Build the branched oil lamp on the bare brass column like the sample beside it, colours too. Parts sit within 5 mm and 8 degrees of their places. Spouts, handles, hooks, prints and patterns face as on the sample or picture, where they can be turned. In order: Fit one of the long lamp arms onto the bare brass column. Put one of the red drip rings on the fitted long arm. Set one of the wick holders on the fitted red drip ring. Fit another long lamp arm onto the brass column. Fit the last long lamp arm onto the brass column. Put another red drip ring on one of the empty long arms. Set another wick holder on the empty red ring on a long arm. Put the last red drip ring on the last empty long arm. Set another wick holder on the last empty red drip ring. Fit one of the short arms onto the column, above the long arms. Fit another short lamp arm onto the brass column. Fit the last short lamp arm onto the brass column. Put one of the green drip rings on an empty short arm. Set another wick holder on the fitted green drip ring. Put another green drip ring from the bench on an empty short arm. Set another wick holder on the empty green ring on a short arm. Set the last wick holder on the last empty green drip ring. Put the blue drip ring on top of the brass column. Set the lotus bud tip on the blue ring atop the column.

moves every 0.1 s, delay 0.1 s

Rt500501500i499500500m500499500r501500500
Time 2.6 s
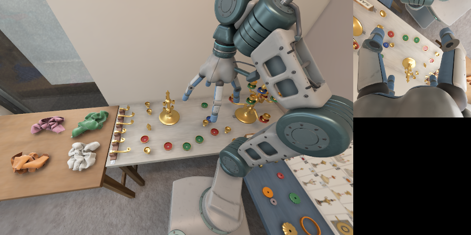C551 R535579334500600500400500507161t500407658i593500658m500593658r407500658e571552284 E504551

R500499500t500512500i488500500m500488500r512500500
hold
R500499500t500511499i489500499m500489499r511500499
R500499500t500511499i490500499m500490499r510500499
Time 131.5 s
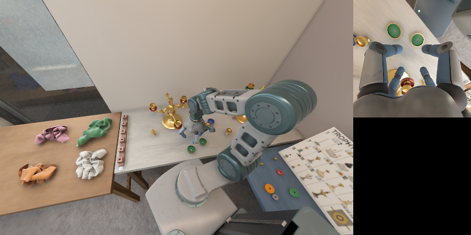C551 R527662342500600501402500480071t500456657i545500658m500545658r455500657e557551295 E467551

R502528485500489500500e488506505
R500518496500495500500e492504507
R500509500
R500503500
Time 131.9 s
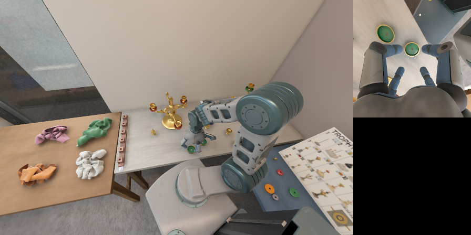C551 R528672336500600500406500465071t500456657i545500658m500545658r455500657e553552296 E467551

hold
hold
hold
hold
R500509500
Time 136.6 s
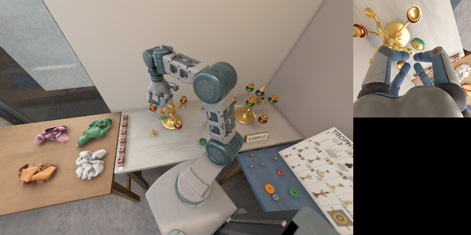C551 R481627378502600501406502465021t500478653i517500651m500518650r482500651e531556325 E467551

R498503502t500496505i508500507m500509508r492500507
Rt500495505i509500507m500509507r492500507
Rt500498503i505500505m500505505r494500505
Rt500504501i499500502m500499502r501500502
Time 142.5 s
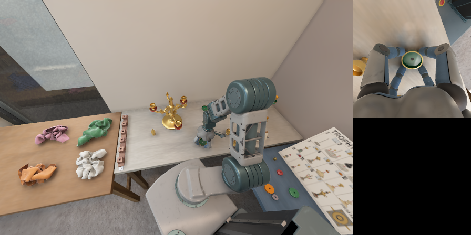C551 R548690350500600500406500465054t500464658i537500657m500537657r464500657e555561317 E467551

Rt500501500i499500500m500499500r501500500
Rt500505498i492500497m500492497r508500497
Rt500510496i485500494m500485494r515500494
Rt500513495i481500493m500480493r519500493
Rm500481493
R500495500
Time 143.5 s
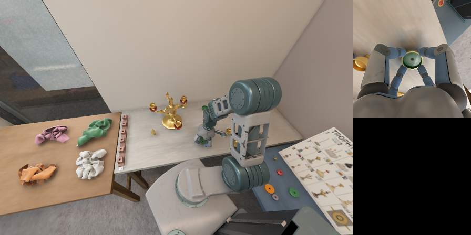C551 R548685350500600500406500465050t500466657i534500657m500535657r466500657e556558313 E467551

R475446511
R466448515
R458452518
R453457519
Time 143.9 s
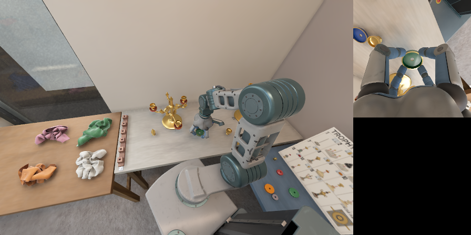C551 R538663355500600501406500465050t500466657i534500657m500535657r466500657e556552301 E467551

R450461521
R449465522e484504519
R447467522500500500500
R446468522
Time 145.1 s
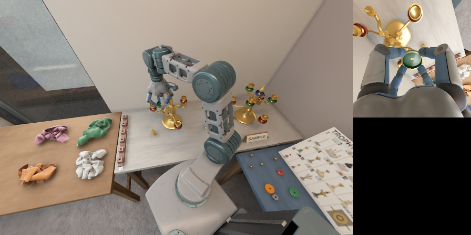C551 R481627379501600501406502465050t500466657i534500657m500535657r466500657e530556327 E467551

hold
R500500500
hold
hold
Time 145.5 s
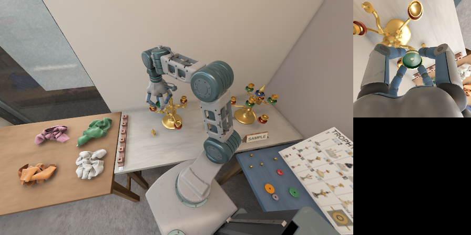C551 R480628379501600501406502465050t500466657i534500657m500535657r466500657e529556327 E467551

hold
R500509499
R500518499
R500521500
R500518500
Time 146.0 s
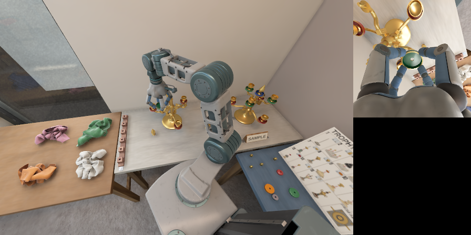C551 R480632379501600501406502465050t500466657i534500657m500535657r466500657e529557327 E467551

R501514500
R501511500
R500510500
R500510500
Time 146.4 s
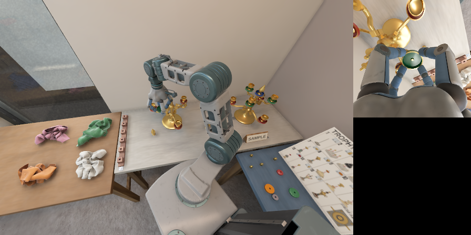C551 R480639379501600501406502465050t500466657i534500657m500535657r466500657e528558328 E467551

R500506500
hold
Re499505500
hold
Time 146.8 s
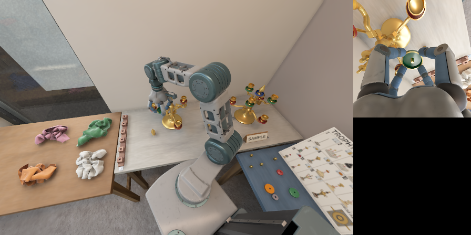C551 R480641379501600501406502465049t500466657i534500657m500535657r466500657e528558329 E467551

hold
hold
Rt500508497i486500495m500486495r513500495
Rt500503500i495500499m500495499r504500499
Rt500499500i501500500m500501500r499500500
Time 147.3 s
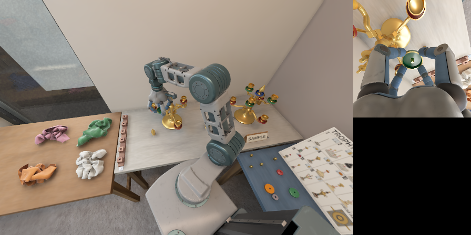C551 R480641379501600501406502465051t500465657i535500657m500535657r465500657e528559328 E467551

Rt500497500i503500500m500503500r497500500
Rt500495500i505500500m500505500r495500500
Rt500491500i509500500m500509500r491500500
Ri507500500m500507500r493500500
Rt500496500i504500500m500504500
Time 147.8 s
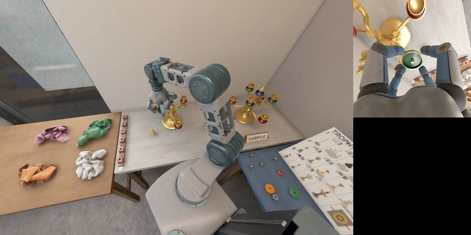C551 R480641379501600501406502465066t500458657i542500658m500542658r458500657e528559328 E467551

R500498500
R500492500
R502485500
R510482497500501499500
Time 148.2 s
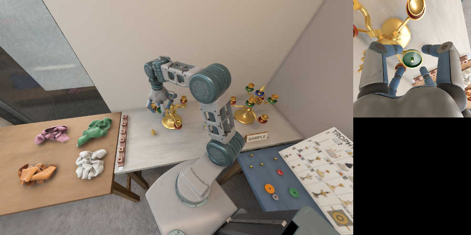C551 R480639379501600501406502465070t500456657i544500658m500544658r456500657e528559328 E467551

R521483494500503500500
R538491490500506500500
R553500486500508500500
R559506484499509500500
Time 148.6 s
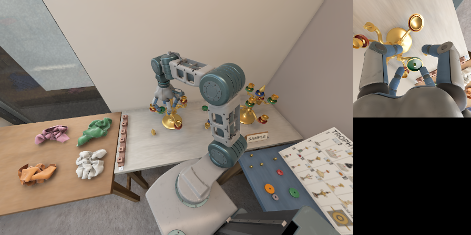C551 R492634376501600501404502471070t500456657i544500658m500544658r456500657e535556323 E467551

R561509483499510500500
R561512484499511500500
R561513484500512500500
R560515484500512500500
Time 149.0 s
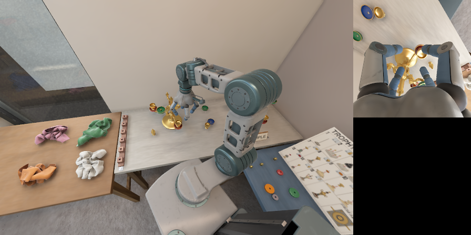C551 R518638369501600501401501486070t500456657i544500658m500544658r456500657e550552310 E467551

R560516484500513500500
R560516484499513500500
R560516484499513500500
R560517484500513500500
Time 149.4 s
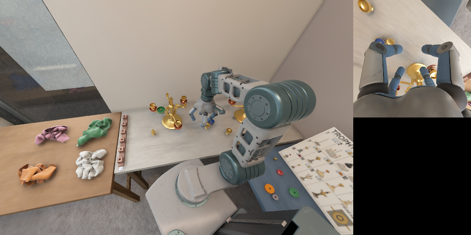C551 R544645362500600500400500505070t500456657i544500658m500544658r456500657e558551298 E467551

R559518484500513500500
R559518484500512499500
R559518484500512499500
R559519484500511499500e514505497
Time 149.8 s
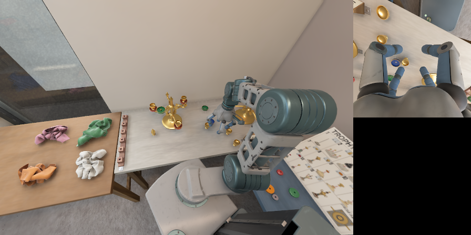C551 R569653355500600500403500523070t500456657i544500658m500544658r456500657e563551293 E467551

R559520484500511499500
R556520485500509499500
R550519488500508500500e517504510
R537517491501506500500e514503510
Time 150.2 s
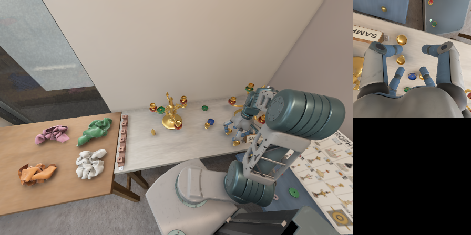C551 R594662348500600500407500537070t500456657i544500658m500544658r456500657e570554293 E467551

R523514494501503499500e510502509
R510510497e505502506
R502506500
hold
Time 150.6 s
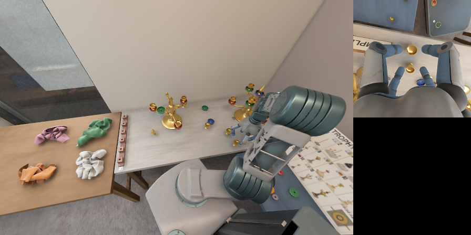C551 R603667345500600501409499541070t500456657i544500658m500544658r456500657e575555297 E467551

hold
R500500500
hold
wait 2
R500510500t500505500i495500500m500495500r505500500
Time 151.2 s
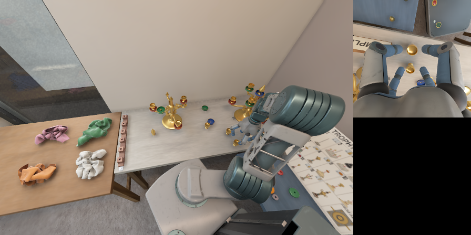C551 R603667346500600501409500541070t500456657i544500658m500544658r456500657e575555297 E467551

R500521500499501500500
R500531500t500505500i495500500m500495500
R500536501t500505500i495500500m500495500r504500500
R500530500t500505500i495500500m500495500r504500500
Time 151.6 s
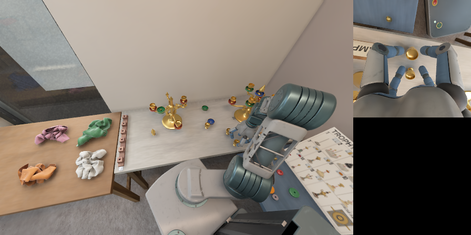C551 R603677346500600499409500542059t500461657i539500657m500539658r460500657e578558303 E467551

R500520500t500501500i499500500m500499500r501500500
R499509499t500503499i494500498m500494498r506500499
Rt500501500i499500500m500499500r502500500
R500500500t500504499i494500498m500494498r506500498
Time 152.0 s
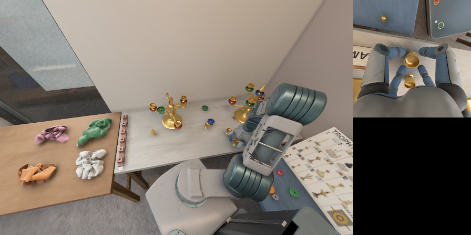C551 R603685346500600500409500542050t500465657i534500657m500534657r465500657e581562309 E467551

Rt500508497i488500496m500488496r511500496
Rt500499501i501500501m500501501r499500501
hold
Rt500501502i506500503m500506503r499500503
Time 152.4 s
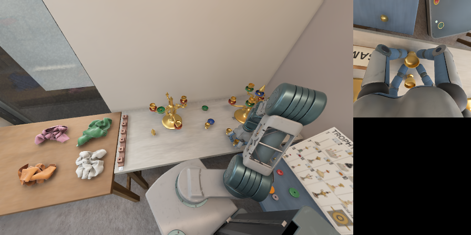C551 R603685346500600500409500542043t500468657i530500656m500530656r470500656e581562309 E467551

Ri502500501m500502501r503500501
Rt500506500r505500500
Rt500506500r506500500
Rt500506500r505500500
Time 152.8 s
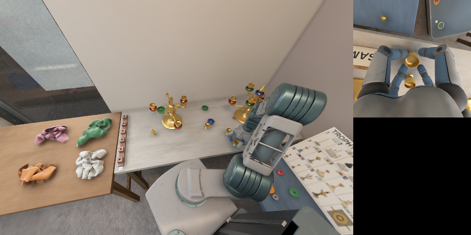C551 R603685346500600500409500542043t500472658i534500658m500534658r471500657e581562309 E467551

Rt500503500r505500500
Rt500503498i494500498m500494498r505500497
Rt500506497i489500497m500488497r509500496
R500499500
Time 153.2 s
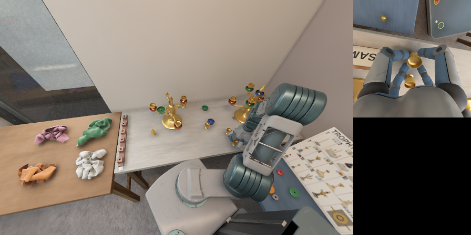C551 R603685346500600500409500542036t500477657i531500657m500531657r476500657e581562309 E467551

R499492500i491500497m500491497
R496483501t500506498i490500497m500489496r509500497
R484473504i488500496m500487495r510500496
R470467508t500507497i487500495m500486494r511500495
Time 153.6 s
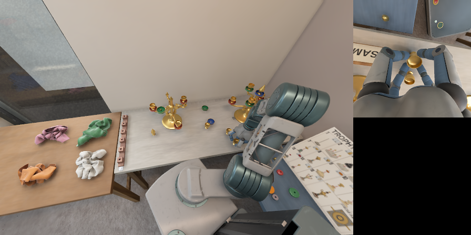C551 R601680346500600500409500542033t500478656i530500657m500530657r477500656e579560307 E467551

R456465512t500508496i485500494m500484493r513500494
R449467514t500509496i484500493m500482493r515500493
R445470515t500510496i483500493
R443472515m500481492
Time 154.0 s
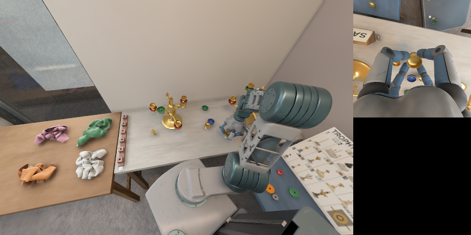C551 R583666351501600500409501542033t500479656i529500657m500530657r478500656e568553300 E467551

R442472515t500509496
R441473515
R441474516
R442474516
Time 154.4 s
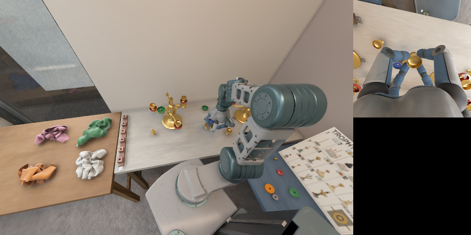C551 R558654358501600500409501542033t500479656i529500657m500530657r478500656e561551296 E467551

R442474516
R442474516
R442474516500499500500
R442474515
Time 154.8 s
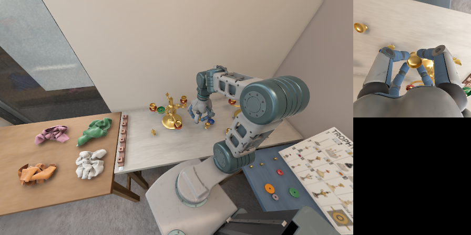C551 R533642365501600500409501542033t500479656i529500657m500530657r478500656e556550301 E467551

R442475515
R443475516
R442475516
R442476515501500500500e472505528
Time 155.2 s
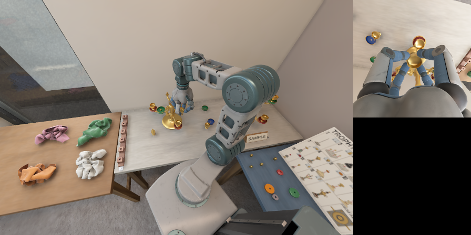C551 R508631371501600500409501542033t500479656i529500657m500530657r478500656e548551311 E467551

R444480515
R449484513
R459492512
R472499508
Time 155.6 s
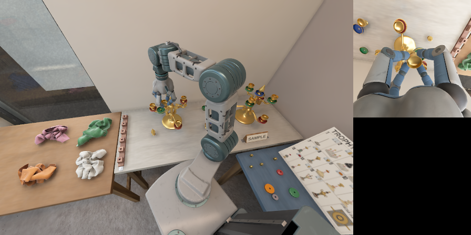C551 R485623377501600501409501542033t500479656i529500657m500530657r478500656e535553323 E467551

R486503504
R495504502
hold
hold
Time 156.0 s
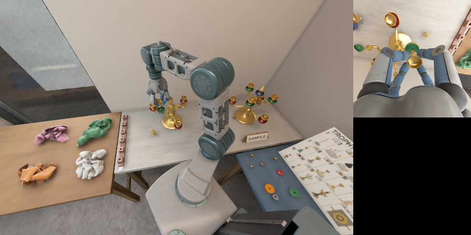C551 R480625379501600501409501542033t500479656i529500657m500530657r478500656e529554327 E467551

R500500499
Rm499481492
Rm499481492
Rm499481491
Rm499481491
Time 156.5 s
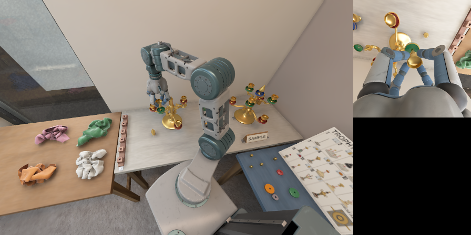C551 R480625379501600501409501542033t500479656i529500657m500530657r478500656e529554327 E467551

Rm499481491
R500501500m499481492
R502506500m499481492
R503512500m498481492
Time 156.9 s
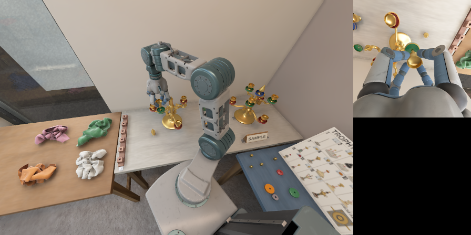C551 R480625379501600501409501542032t500479656i529500657m500530657r478500656e529554327 E467551

R503515500m498481492
R503514500m498481492
R502512501m498481492
R501510501m498481492
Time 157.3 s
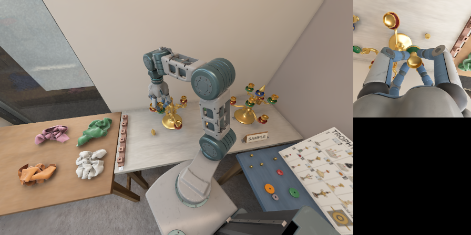C551 R481631379501600501409501542032t500479656i529500657m500530657r478500656e529554327 E467551

R500509500501500500500m498481492
R500507500m498481492
R500504500m498481492
Rm498481492
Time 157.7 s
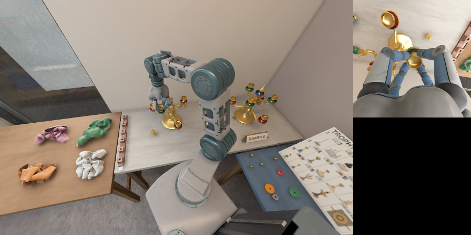C551 R481635379501600502409500542032t500479656i529500657m500530657r478500656e529555327 E467551

Rm498481492
Rm498481492
Rm498481492r514500494
Ri483500493m498481492
Rt500506497i487500494m498485494r511500495
Rt500502499i495500498m499495498r504500498
Rt500499500i501500500m500501500r499500500
Rt500497500i503500500m500503500r497500500
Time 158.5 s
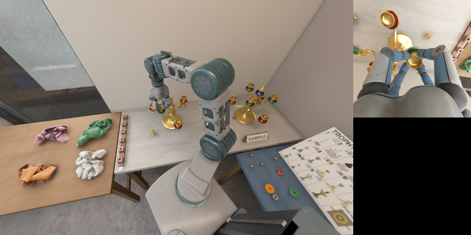C551 R481635379501600502409500542033t500478656i529500657m500530657r478500656e529555327 E467551

Rt500495500i505500500m500505500r495500500
Rt500480500i518500500m500517500r480500500
Rt500481501i515500501m500515501
Ri508500500m500507500r486500500
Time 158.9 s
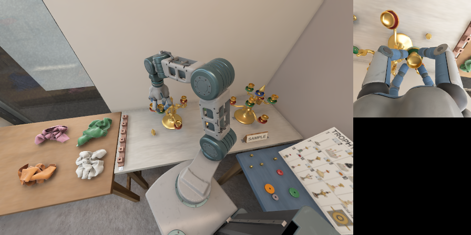C551 R481635379501600502409500542050t500469657i537500657m500538657r470500657e529555327 E467551

Ri501500500
Rt500498500r498500501
R500499500
R500491500
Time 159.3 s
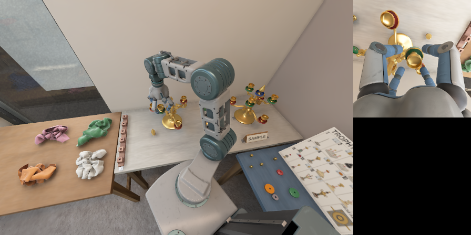C551 R481635379501600502409500542071t500456657i545500657m500545657r456500657e529555327 E467551

R501481501
R509475506500502500500
R520474514499504500500
R536481525499506500500
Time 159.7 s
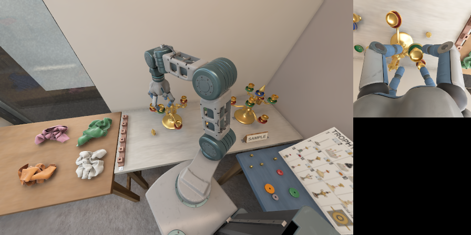C551 R484627381501600502410500543071t500455657i545500657m500545657r456500658e530554326 E467551

R549492534500508500500
R555502538500510500500
R556509539500511500500e515509517
R555517538500511500500
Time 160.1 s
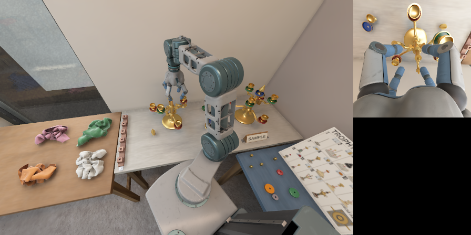C551 R504624395501600501416500554071t500455657i545500657m500545657r456500658e535554330 E467551

R554523535500512500500
R552529533500513500500
R550534531501512500500
R550539528501512500500
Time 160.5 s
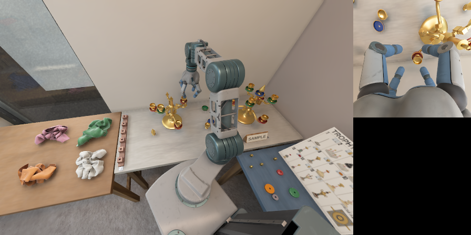C551 R527635410500600499427501568071t500455657i545500657m500545657r456500658e542559339 E467551

R548541527501512500500
R546544526501512500500e518524526
R545545525501511500500e519527526
R544545523501510499500e518530525
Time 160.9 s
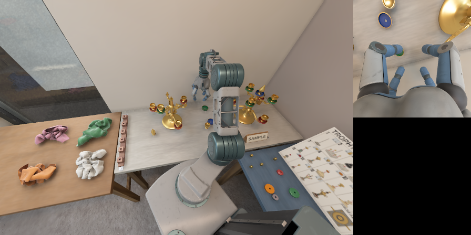C551 R548652421500600499440500580071t500455657i545500657m500545657r456500658e549568350 E467551

R539543522501508499500e515529525
R529536516501506500500
R518527510501504500500
R508517505
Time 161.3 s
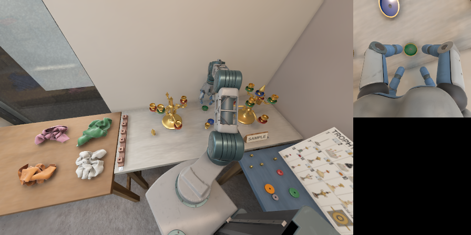C551 R563669429499600499449500586071t500455657i545500657m500545657r456500658e556580360 E467551

R502509502
R499503501
R499501500
hold
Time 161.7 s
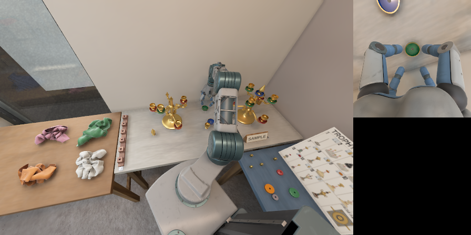C551 R565673430500600500450500586071t500455657i545500657m500545657r456500658e557582362 E467551

hold
hold
R499509500
R499520500
R500532500
